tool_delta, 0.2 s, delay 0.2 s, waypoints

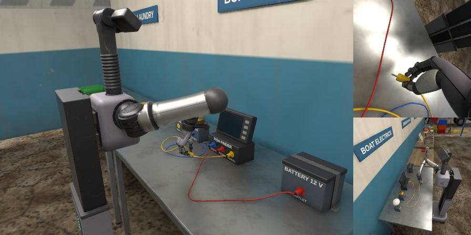R 33 529 1084, 27 91 32, -78 40 -48, 8, tips 13 29 105, 20 49 105, 6 50 106, -9 36 47. Base. Camera 1433, -1 31 95, 100 5 0

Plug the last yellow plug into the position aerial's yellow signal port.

R555470502492518472492t502522491i498489496m498488495r500500500 B500500500
